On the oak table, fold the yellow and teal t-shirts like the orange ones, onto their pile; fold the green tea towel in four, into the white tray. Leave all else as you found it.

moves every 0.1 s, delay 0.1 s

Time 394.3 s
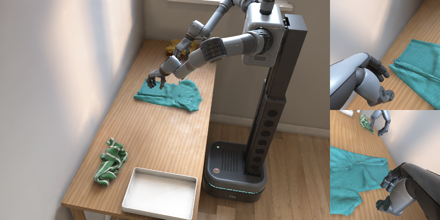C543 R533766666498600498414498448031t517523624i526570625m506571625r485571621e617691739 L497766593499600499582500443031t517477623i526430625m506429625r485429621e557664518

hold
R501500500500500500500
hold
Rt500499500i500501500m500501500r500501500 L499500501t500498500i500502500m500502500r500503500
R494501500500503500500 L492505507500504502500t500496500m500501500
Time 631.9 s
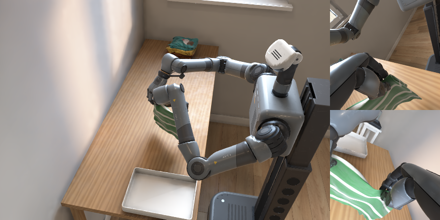C543 R497756545498600498430497429000t516544621i524557624m506558624r487553621e589737604 L528756517502600502429503429000t517459622i524442625m506443624r487448621e543746430

hold
hold
hold
hold
hold
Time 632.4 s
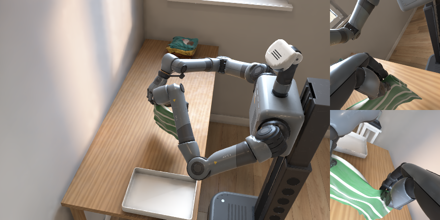C543 R497756545498600498430497429000t516544621i524557624m506558624r487553621e589737604 L528756517502600502429503429000t517459622i524442625m506443624r487448621e543746430

B500500503
B500500513
L500500499 B500500528
R499500498 B500500543
L499500496 B500500554
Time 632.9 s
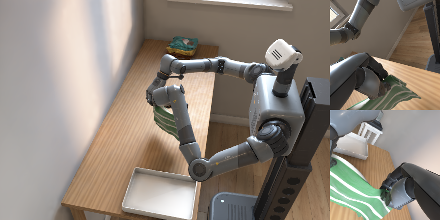C543 R495756538498600497433497425000t516544621i524557624m506558624r487553621e581737600 L526756512502600502433503426000t517459622i524442625m506443624r487448621e548746423

R499499497 B500500564
R500499498 B500500570
B500500574
B500500575
B500500574
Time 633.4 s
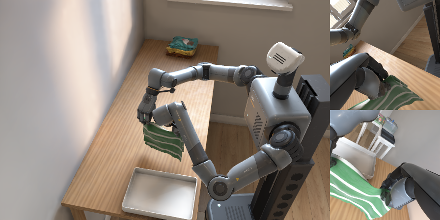C543 R487756499499600497454497411000t516544621i524557624m506558623r487553621e554737581 L524756482501600502453503412000t517459622i524442625m506443624r487448621e568746402

B500500569
B500500561
B500500551
B500500539
R500500502 B500500526
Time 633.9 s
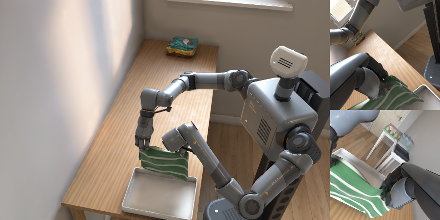C543 R489756464499600497476497403000t516544621i524557624m506558623r487553621e536737560 L529756455501600503475503403000t517459622i524442625m506443624r487448621e588746389

R500500502 L500500502 B500500511
R500500503
hold
hold
hold
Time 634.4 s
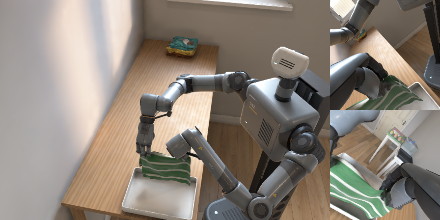C543 R489756459499600497479497402000t516544621i524557624m506558623r487553621e534737559 L530756452501600503478503402000t517459622i524442625m506443624r487448621e590746388

hold
hold
hold
hold
hold
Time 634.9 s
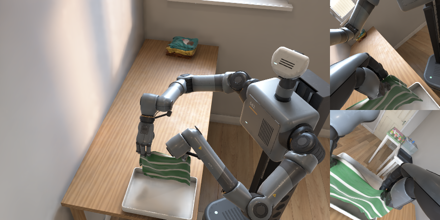C543 R489756460499600497479497402000t516544621i524557624m506558623r487553621e535737559 L530756452501600503478503402000t517459622i524442625m506443624r487448621e590746388

hold
hold
hold
hold
hold
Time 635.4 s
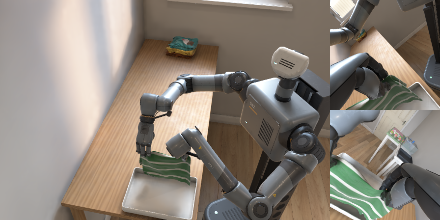C543 R489756460499600497479497402000t516544621i524557624m506558623r487553621e535737559 L530756452501600503478503402000t517459622i524442625m506443624r487448621e590746388

hold
hold
hold
hold
hold
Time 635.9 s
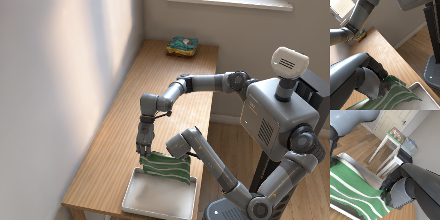C543 R489756460499600497479497402000t516544621i524557624m506558623r487553621e535737559 L530756452501600503478503402000t517459622i524442625m506443624r487448621e590746388

hold
hold
hold
hold
hold
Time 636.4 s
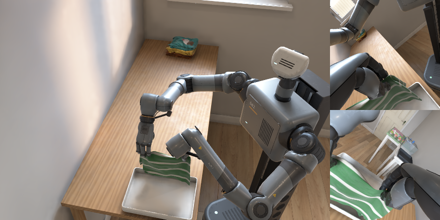C543 R489756460499600497479497402000t516544621i524557624m506558623r487553621e535737559 L530756452501600503478503402000t517459622i524442625m506443624r487448621e590746388

hold
R500500501 L500500501
R501500507 L501500507
R502500514 L502500514
R503500518500501500500 L503500517
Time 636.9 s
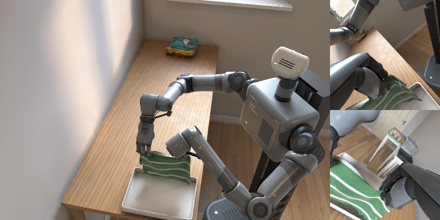C543 R490756461499600497479497402000t516544621i524557624m506558623r487553621e535737560 L530756453501600503478503402000t517459622i524442625m506443624r487448621e590746388

R503501517 L503501517
R502502516 L503502516
R502502516 L503502516500501501500
R503504517 L503504517
R504505518 L503506518500500500500
